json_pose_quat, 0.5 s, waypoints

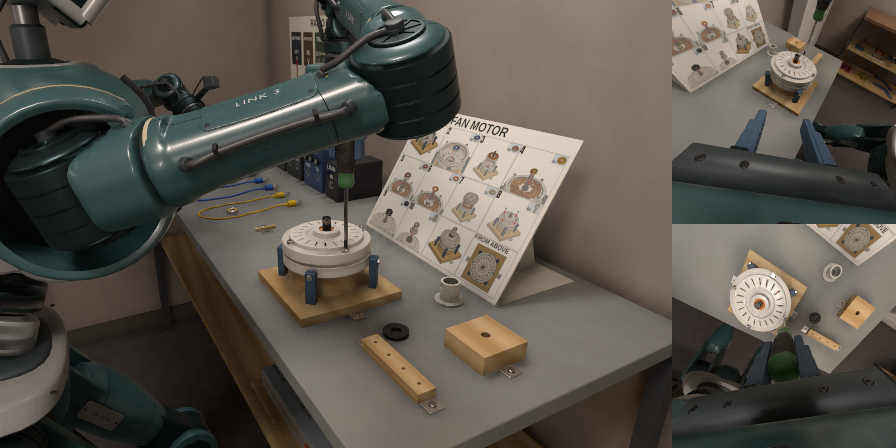R 412 -81 266, 0 0 -100, 69 -73 0, 29. L 325 230 194, 33 -77 -55, -92 -40 1, 48. Base. Camera 50 -731 436, 44 82 -36, 88 -47 0
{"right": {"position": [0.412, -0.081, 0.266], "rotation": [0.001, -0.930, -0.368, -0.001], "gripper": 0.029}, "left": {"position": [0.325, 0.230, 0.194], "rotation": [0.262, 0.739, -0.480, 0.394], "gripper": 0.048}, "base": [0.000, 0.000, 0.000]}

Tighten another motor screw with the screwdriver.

{"right": {"position": [0.413, -0.083, 0.261], "rotation": [0.000, -1.000, 0.027, 0.000], "gripper": 0.001}, "left": {"position": [0.325, 0.230, 0.193]}}
